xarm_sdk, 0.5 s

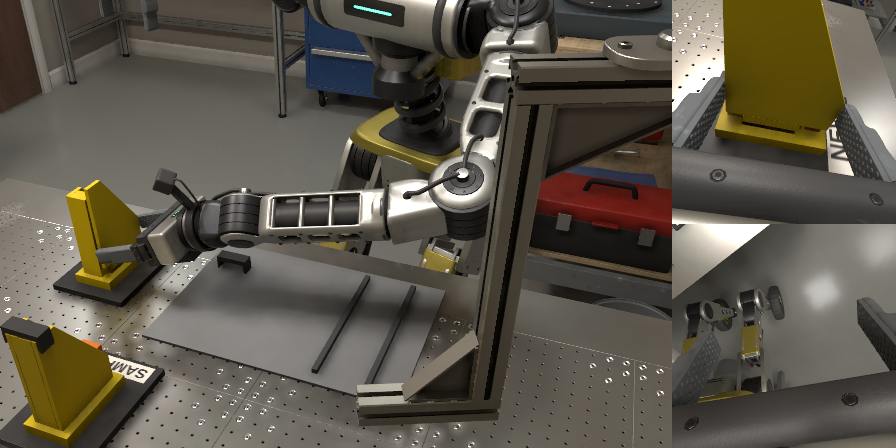R 345 -313 1119, 0 0 -100, 0 -100 0, 110. L 530 -117 872, 32 -88 -35, -94 -35 0, 89. Base. Camera 959 661 1422, -64 -55 -53, -66 75 0
right.set_servo_cartesian([344.8, -312.9, 1119.3, 180.0, 0.0, 0.0])
right.set_gripper_position(850)
left.set_servo_cartesian([530.3, -116.6, 872.0, 179.7, -69.7, -69.4])
left.set_gripper_position(687)
base.move(0.0, 0.0, 0.0)

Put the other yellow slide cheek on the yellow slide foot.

left.set_servo_cartesian([531.6, -117.9, 859.1, 180.2, -70.2, -70.4])
left.set_gripper_position(610)
